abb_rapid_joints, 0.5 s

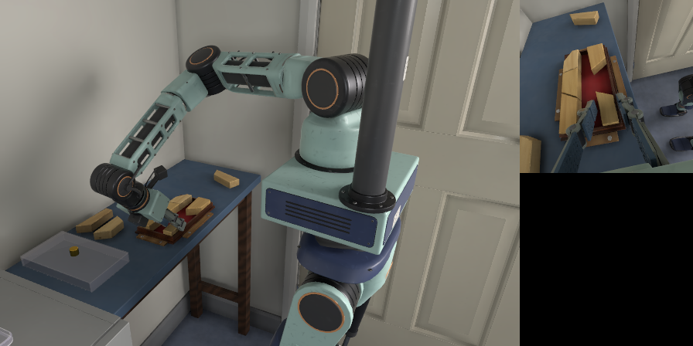R joints 17 91 58 104 75 -101 173, 442 33 44, 9 -67 -73, -99 -14 0, 40. Torso joints 445. Base. Camera -212 723 625, 44 -79 -42, -87 -50 2
MoveAbsJ [16.7,91.1,57.7,103.7,74.8,-101.5,172.7], vmax, fine, tool0;
g_MoveTo 39.5;
Set_torso [445.2];
Set_base [0.0,0.0,0.0];

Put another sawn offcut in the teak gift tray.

MoveAbsJ [12.7,85.8,60.1,96.9,80.1,-101.3,166.0], vmax, fine, tool0;
g_MoveTo 62.2;
Set_torso [447.1];
